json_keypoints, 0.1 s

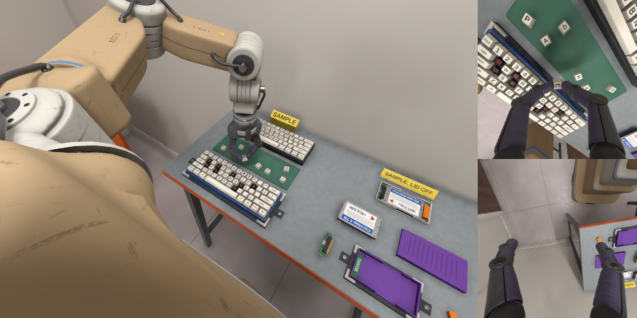R 326 -426 220, 0 0 -100, 0 100 0, 126, tips 0 -74 146, 0 74 147. L 370 367 67, 1 0 -100, 89 -45 1, 11, tips 0 15 146, 0 -13 147. Base. Head 48 50. Camera 70 57 568, 43 48 -77, 74 -67 0
{"right": {"points": [326.5, -425.8, 340.3, 326.2, -498.6, 220.2, 326.3, -352.5, 220.4], "thumb": [0.0, -74.4, 146.1], "index": [0.0, 73.6, 146.7]}, "left": {"points": [369.0, 367.4, 186.9, 383.8, 360.3, 67.0, 356.3, 374.3, 66.8], "thumb": [0.0, 14.7, 146.2], "index": [0.0, -12.8, 146.9]}, "base": [0.0, 0.0, 0.000], "head": [0.837, 0.874]}

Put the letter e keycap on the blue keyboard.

{"right": {"points": [326.6, -425.6, 340.2, 326.2, -498.7, 220.2, 326.3, -352.6, 220.2]}, "left": {"points": [325.1, 397.1, 185.6, 334.6, 396.9, 65.6, 314.6, 397.2, 65.7], "thumb": [0.0, 12.6, 145.5], "index": [0.0, -9.4, 145.5]}, "head": [0.835, 0.873]}
